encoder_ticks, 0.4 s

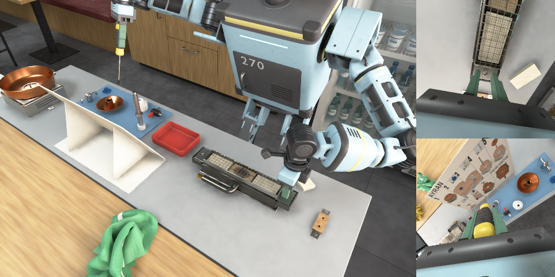R joints 145 83 -88 122 100 -101 -111, 394 -408 380, 32 1 -95, -46 -87 -16, 29. L joints 65 51 -52 120 -115 101 -33, 405 254 74, -1 0 -100, -100 1 1, 24. Torso joints 439. Base. Camera 1006 387 802, -60 -43 -67, -57 82 -1
3701,2992,1043,3433,3183,893,784,29,2784,2627,1451,3417,734,3200,1668,24,439,0,0,2048

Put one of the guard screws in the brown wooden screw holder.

3701,2991,1042,3432,3183,894,784,0,2769,2624,1440,3403,713,3177,1658,24,439,0,0,2048
